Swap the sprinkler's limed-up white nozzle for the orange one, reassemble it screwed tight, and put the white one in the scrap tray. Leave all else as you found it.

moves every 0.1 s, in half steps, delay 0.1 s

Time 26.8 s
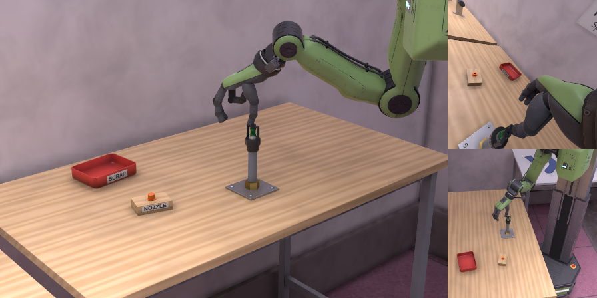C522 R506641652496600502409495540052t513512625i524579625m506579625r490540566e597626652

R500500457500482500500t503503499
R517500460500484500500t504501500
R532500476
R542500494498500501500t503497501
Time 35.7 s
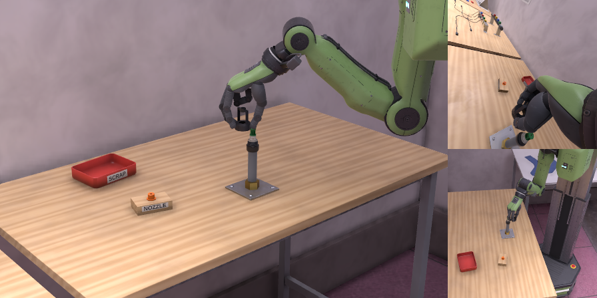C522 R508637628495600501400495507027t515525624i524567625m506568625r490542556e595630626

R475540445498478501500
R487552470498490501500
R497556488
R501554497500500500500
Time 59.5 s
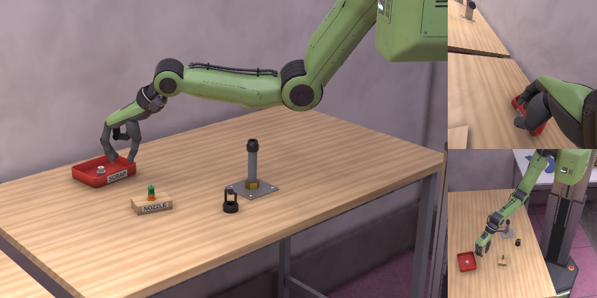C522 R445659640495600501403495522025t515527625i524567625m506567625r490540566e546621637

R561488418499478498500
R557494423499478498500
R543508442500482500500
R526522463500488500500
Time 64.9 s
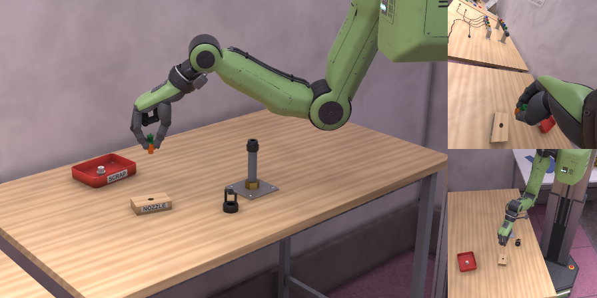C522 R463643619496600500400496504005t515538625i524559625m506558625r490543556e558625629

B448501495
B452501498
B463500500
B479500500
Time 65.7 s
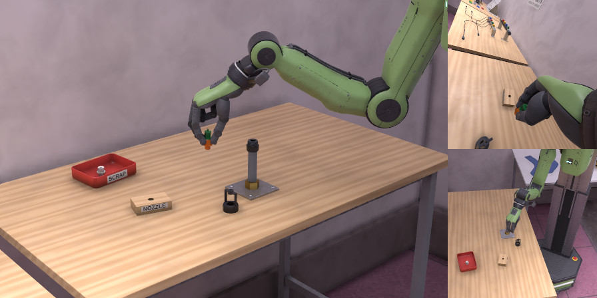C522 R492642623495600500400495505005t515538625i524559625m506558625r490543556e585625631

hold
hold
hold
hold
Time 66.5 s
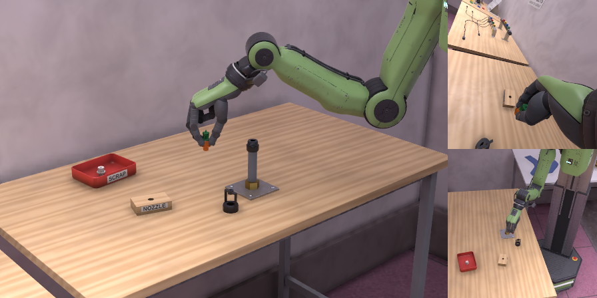C522 R491642623495600500400495504005t515538625i524559625m506558625r490543556e584625631

R541478535500514500500
R562490553500522500500
R572498565500526500500
R573502566500528500500
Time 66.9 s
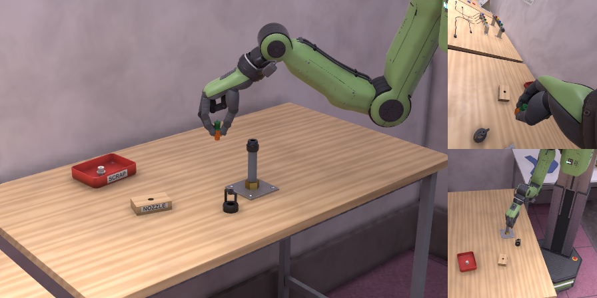C522 R499638630495600501401495514005t515538625i524559625m506558625r490543556e590626638

R570508561500528500500
R561514555501524497500
R541524535501514497500
R518530517
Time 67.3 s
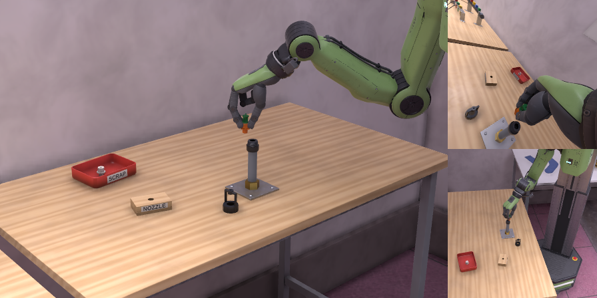C522 R514640643495600501406495533005t515538625i524559625m506558625r490543556e604625652

R506522506
hold
hold
hold
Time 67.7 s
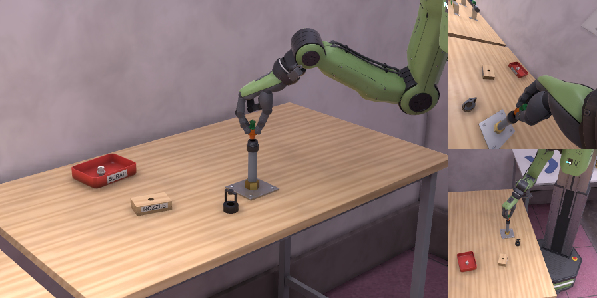C522 R517644645496600502406495535005t515538625i524559625m506558625r490543556e608625655

R500500500t499511496i499494498m500493497
R503502501
R504506499
R503508501500498500500
R502510499
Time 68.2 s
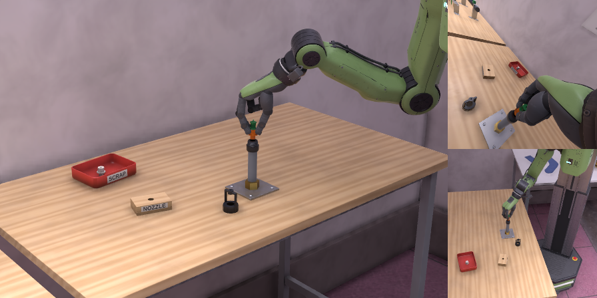C522 R517645645496600502406495535005t514538625i524558625m506558625r490543556e609625655

R500512500
R500512500500498500500
R502512499
hold
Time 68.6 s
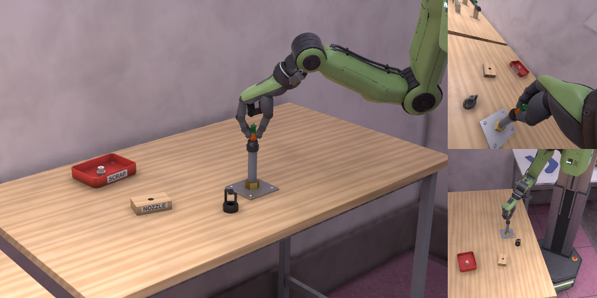C522 R517647645496600502406495534005t514538624i524558625m506558625r490543556e610625655

R500502500
hold
hold
Rt501508497i499497499m500495498
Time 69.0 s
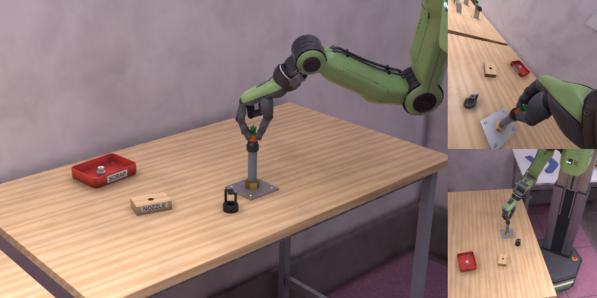C522 R517648645496600502406495533005t514538624i524558625m506558625r490543556e610625655

Rt500502500i500499500m500499500
Rt500499500i500501500m500501500
Rt500498500i500502500m500503500
Rt500497500i500503500m500504500
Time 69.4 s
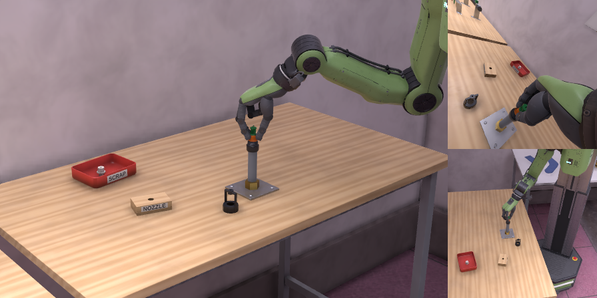C522 R517648645496600502406495533007t514536625i524559625m506559626r490543556e610625655

Rt500495500i500505500m500504500
Rt500493500i500508500m500507500r500498505
Ri500505500m500504500r500499505
Ri500501500m500502500r500499505
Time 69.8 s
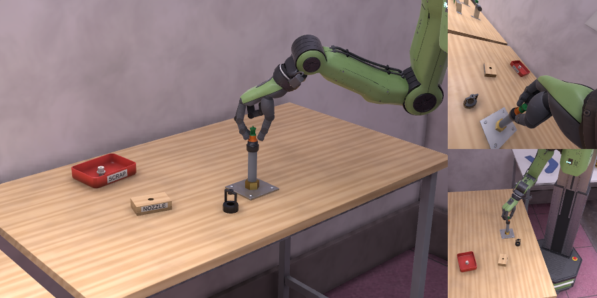C522 R517648645496600502406495533018t514531625i524565625m506564625r490542557e610625655

Ri500498500r500499505
R502496499t501498500i500500501m500501500r500499505
R502478499500502500500i500501500
R499460498500504500500t500495500i500504500m500504500
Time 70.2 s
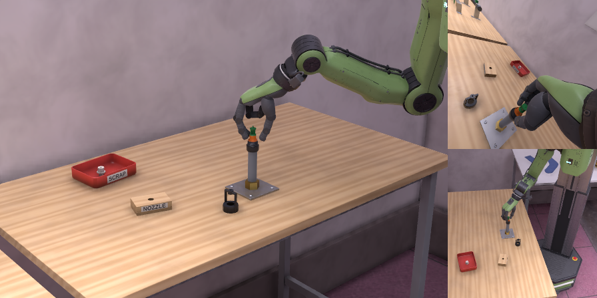C522 R517648645496600502406495533023t515528625i524566625m506566625r490540564e610625655

R496446493500504500500t500491500i500509500m500509500
R492448484500500500500
R479468461500486500500
R468490437500472500500
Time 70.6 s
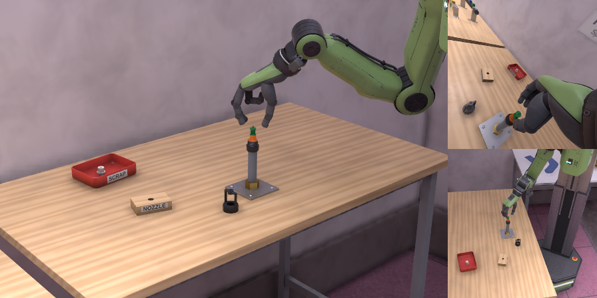C522 R517638644495600502407495535039t515520625i524574626m506574625r490540566e605625654

R462502425500466500500t500499500
R460508419500466500500
R460518419500466500500
R464526425500470500500
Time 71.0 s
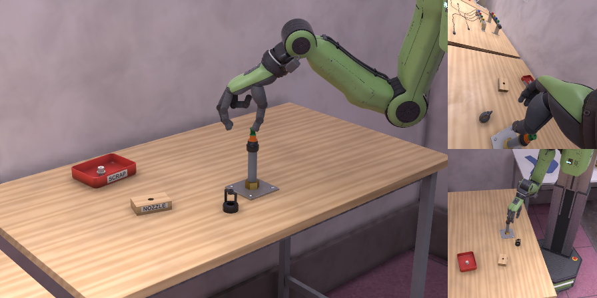C522 R509637629496600501401495513042t515518625i524576626m506576625r490540566e597628638

R477542451498480501500
R489556476499490503500
R500560493
R502558499
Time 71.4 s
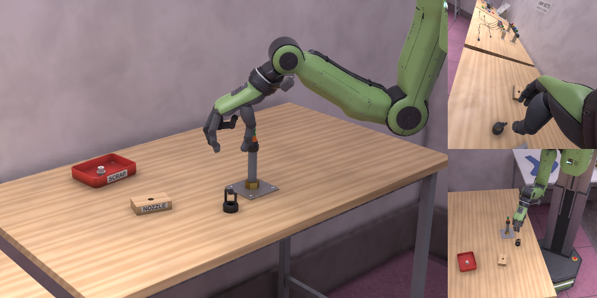C522 R503646618495600500400495497042t515518625i524576626m506576625r490540566e596628628

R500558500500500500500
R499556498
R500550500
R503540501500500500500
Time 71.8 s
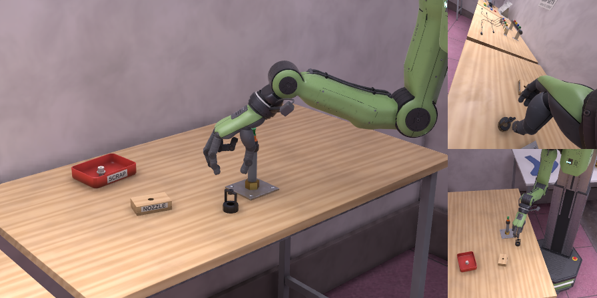C522 R503658618495600500400495497042t515518625i524576626m506576625r490540566e600629628

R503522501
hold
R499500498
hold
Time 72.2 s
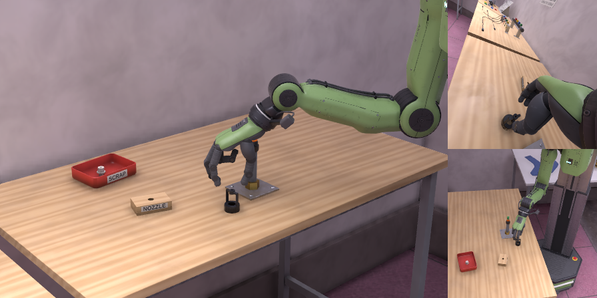C522 R504664618495600500400495496042t515518625i524576626m506576625r490540566e602629628

hold
R503500501
R516500502
R530500502
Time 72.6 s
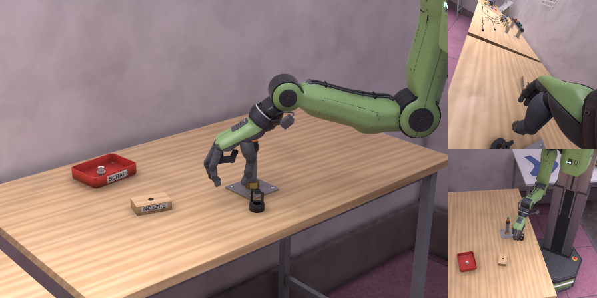C522 R504664618495600500400495496042t515518625i524576626m506576625r490540566e602629628

R547498502
R557498503
R552500502
R537502502
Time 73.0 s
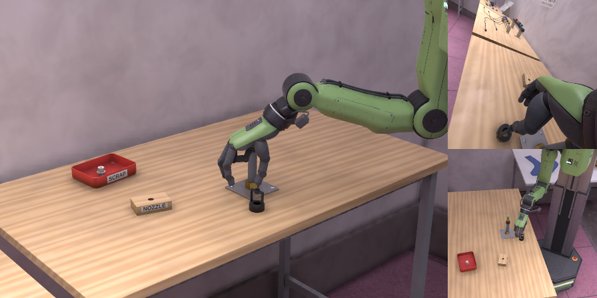C522 R514663618495600500400495496042t515518625i524576626m506576625r490540566e614630629

R517500501
R504500499
hold
hold
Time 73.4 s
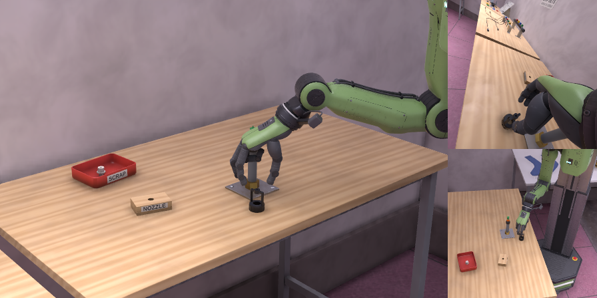C522 R518664619495600500400495496042t515518625i524576626m506576625r490540566e616630629

R502518499
R502536499
R500550500
R500552500500500500500
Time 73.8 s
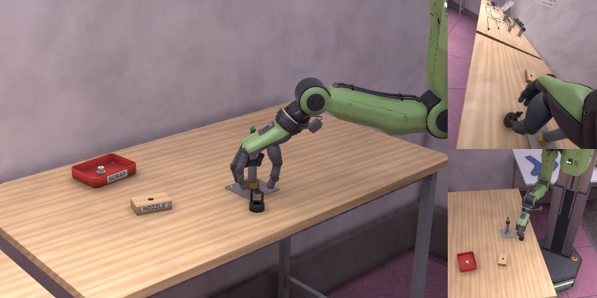C522 R518667618495600500400495496042t515518625i524576626m506576625r490540566e617630629

R500548500
R500538500
R500522500
hold
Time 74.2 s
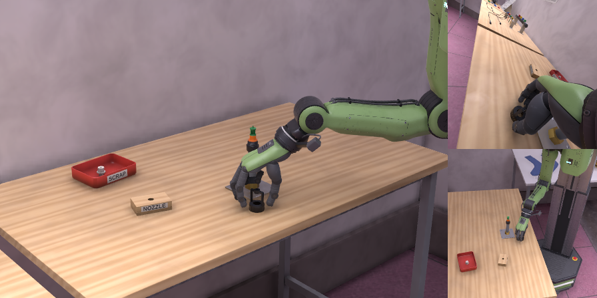C522 R518678618495600499400495496042t515518625i524576626m506576625r490540566e617630629

hold
Rt500505500i500495500m500496500
Rt500506500i500494500m500495500
Rt500506500i500494500m500495500
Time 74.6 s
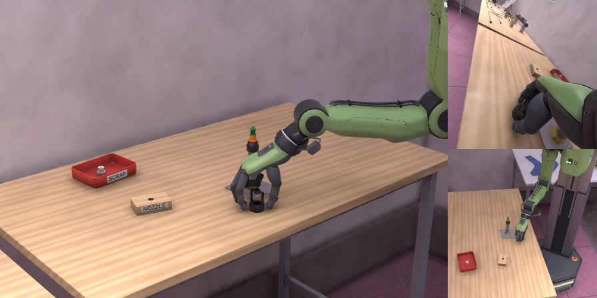C522 R518678618495600499400495496035t515522625i524572626m506572625r490540566e617630629

Rt500505500i500494500m500495500
Rt500505500i500494500m500495500
Rt500500499i500498500m500497500
Rt501507498i499497499m500498499
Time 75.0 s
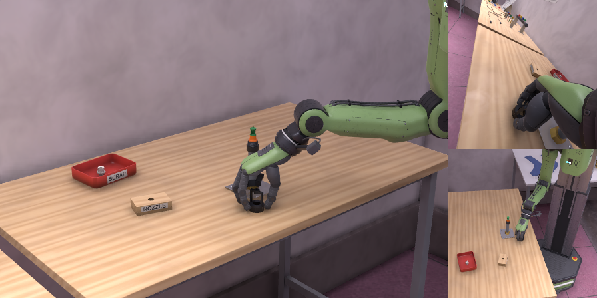C522 R518678618495600499400495496029t515524625i524567626m506569626r490540566e617630629

Rt501513497i499495498m500496498r500500497
Rt502517496i499493498m500494497
Rr500500497
Rt501515496i499492498r500500497
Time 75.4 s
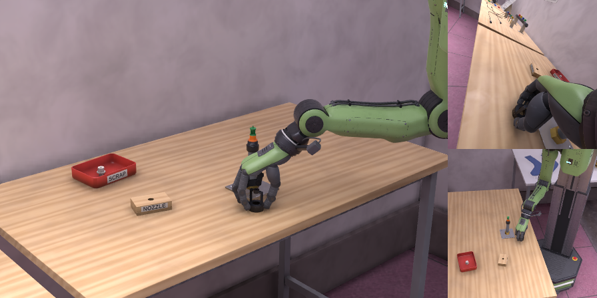C522 R518678619495600499400495496027t515525624i524567626m506568625r490540563e617630629

hold
Rr500500497
R500498500
R500480500m500493498r500501497
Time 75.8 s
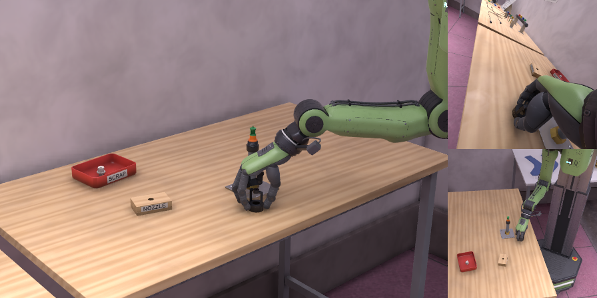C522 R518678619495600499400495496027t515526624i524567626m506569625r490540559e617630629

R500462500
R500448500
R500444500t501514497r500501498
R499442498
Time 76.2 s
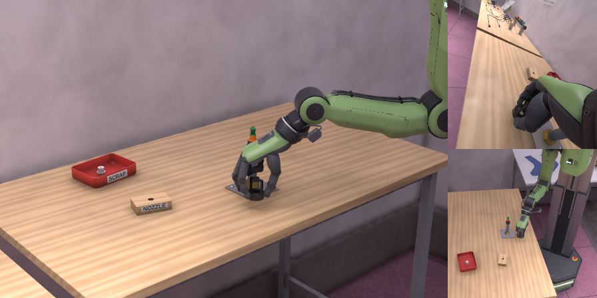C522 R518668619495600500400495496027t515526624i524567626m506569625r490542557e617630629

R499442498
R500442500
R500442500
R500442500
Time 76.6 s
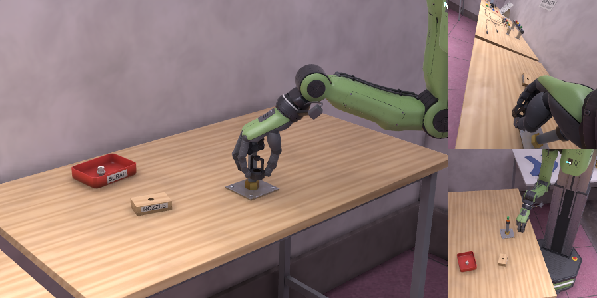C522 R518656619495600500400495496027t515525624i524567625m506568625r490542556e614630629

R500442500
R500440500500502500500
R500442507500504500500
R497448531500514500500
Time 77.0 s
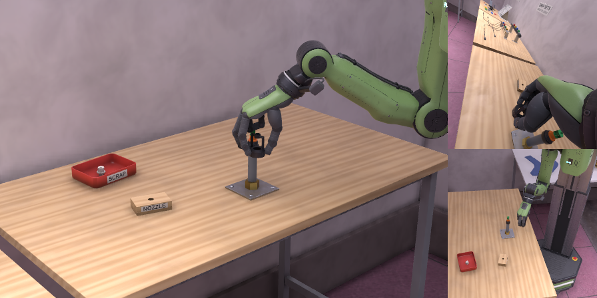C522 R518644619495600500400495497027t515525624i524567625m506568625r490542556e610630629

R497456557500526500500
R496468573499532498500
R496474577500534500500
R495478575500536500500
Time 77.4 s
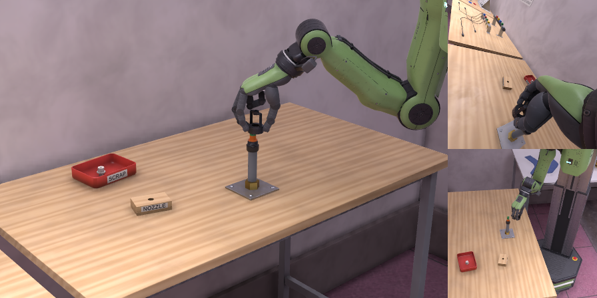C522 R517636631495600501401495516027t515525624i524567625m506568625r490542556e605629640

R495484571500534500500
R496508555502524499500
R500534536502512499500
R502542518
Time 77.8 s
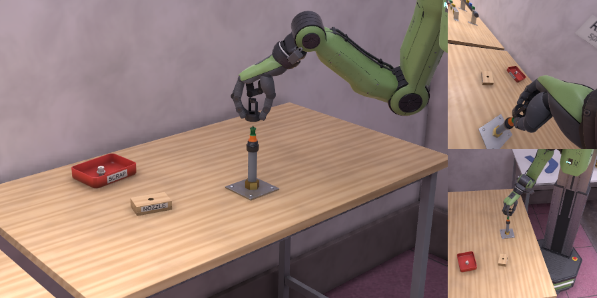C522 R516637645496600502407495537027t515525624i524567625m506568625r490542556e604625654

R501536504500498500500
R500522500
hold
hold
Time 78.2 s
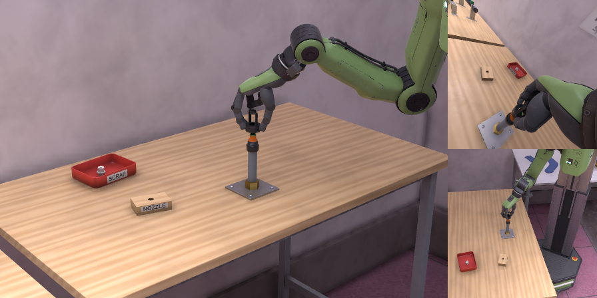C522 R516642645496600502407495536027t515525624i524567625m506568625r490542556e606625655

hold
R500500500
R499504498500498500500
R499508498
R501510497500498500500
R500512500
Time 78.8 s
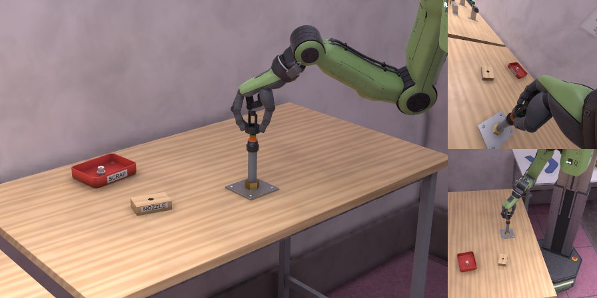C522 R516643645496600502407495535027t515525624i524567625m506568625r490542556e607625655

R500512500
R500510500500498500500
R499510498
R500512500
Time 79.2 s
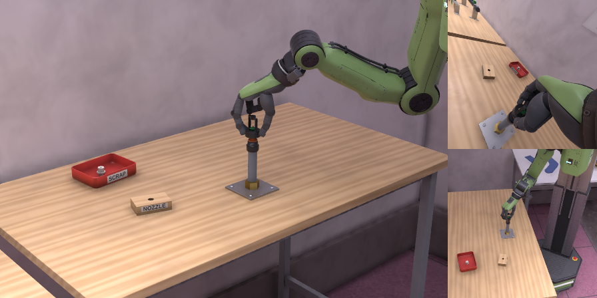C522 R516645645496600502406495534027t515525624i524567625m506568625r490542556e608625654

R502512499500498500500
R500512500
R500512500
R500508500
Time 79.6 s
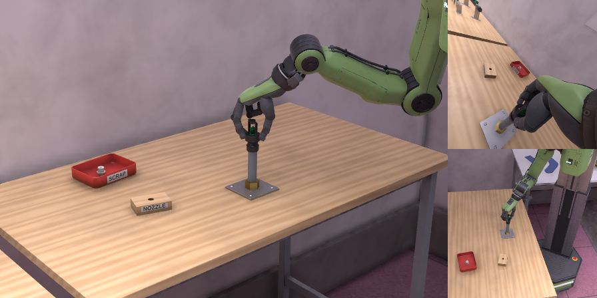C522 R516648645495600502406495533027t515525624i524567625m506568625r490542556e610625654

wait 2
Rt501511498i499495499m500496499r500501500
Rt500503500i500498500m500499500r500501500
Rt500499500i500501500m500501500r500499500
Rt500498500i500502500m500502500r500499500
Rt500497500i500504500m500504500
Rt500497500i500504500m500504500
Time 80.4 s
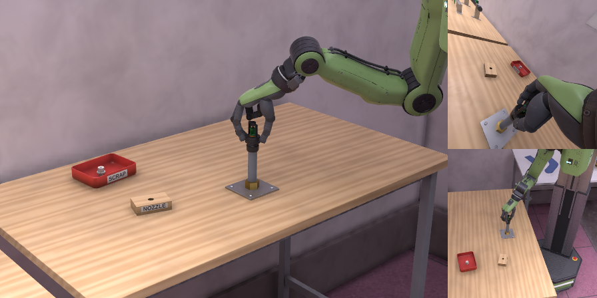C522 R516649645496600501406495533031t515523625i525568626m506570625r490542556e610625654

Rt500497500m500502500
Ri500502500r500499504
Rt500499500i499501500r500499505
Rr500498506
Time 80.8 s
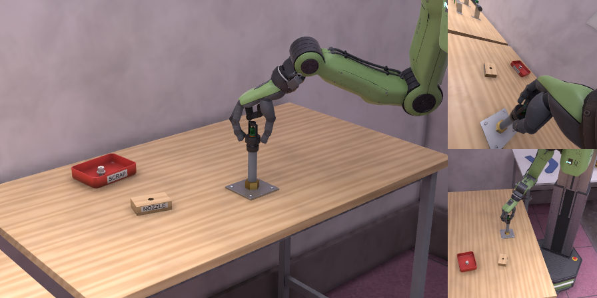C522 R516649645496600501406495533037t515520625i525572626m506573625r490542557e610625654

R501498502t500497500i499504500m500504500r500499506
R501488509500504500500t500494500i500506500m500507500
R501478516500510500500m500506500r500500503
R501470526500516500500i500503500
